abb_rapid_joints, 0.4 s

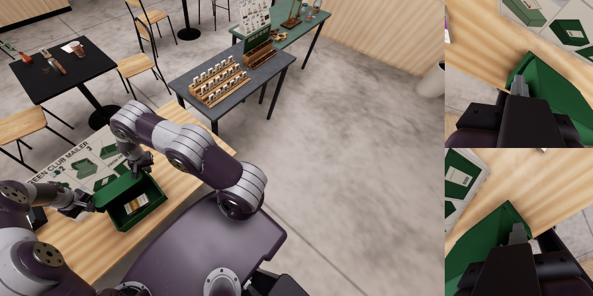R joints -18 60 17 75 -1 28 46, 498 -51 952, 0 -1 -100, -47 -88 1, 0. L joints 5 53 28 70 0 28 17, 510 225 957, 0 0 -100, 37 -93 0, 0. Torso joints 895. Base. Camera -7 -47 1755, 36 -37 -86, -71 -71 0
T_ROB_R: MoveAbsJ [-17.6,59.9,16.9,75.3,-0.6,28.1,46.3], vmax, fine, tool0;
T_ROB_R: g_MoveTo 0.0;
T_ROB_L: MoveAbsJ [4.6,53.0,28.1,70.5,0.4,28.3,16.9], vmax, fine, tool0;
T_ROB_L: g_MoveTo 0.0;
Set_torso [894.5];
Set_base [0.0,0.0,0.0];

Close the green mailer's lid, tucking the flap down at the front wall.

T_ROB_R: MoveAbsJ [-18.9,60.5,16.6,74.4,-0.4,28.7,47.4], vmax, fine, tool0;
T_ROB_R: g_MoveTo 0.3;
T_ROB_L: MoveAbsJ [3.3,52.5,28.5,71.2,0.6,27.7,18.0], vmax, fine, tool0;
T_ROB_L: g_MoveTo 0.1;
